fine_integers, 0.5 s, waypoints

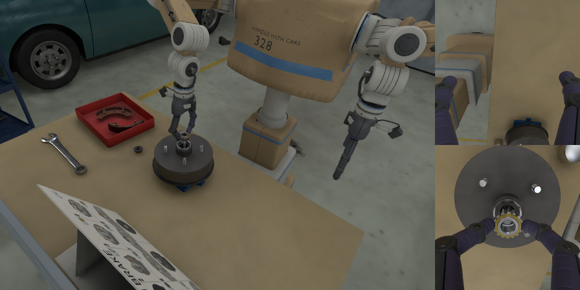R 425 -141 178, 0 0 -100, -100 0 0, 32, tips 0 -24 145, 0 25 146. L 311 312 257, 0 -2 -100, 100 8 0, 126, tips 0 75 146, 0 -74 146. Base. Camera 975 299 744, -66 -37 -65, -55 83 8
42527,-14135,17797,22212,-22179,19,3221,0,-2381,14498,0,2499,14578,31125,31217,25692,21186,23062,-210,12610,0,7450,14619,0,-7385,14645,0,0,0

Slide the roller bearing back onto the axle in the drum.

42524,-14118,16464,22217,-22184,18,1765,0,879,12875,0,-2191,11903,31127,31226,25690,21185,23062,-202,12610,0,7443,14622,0,-7332,14715,-12,14,1
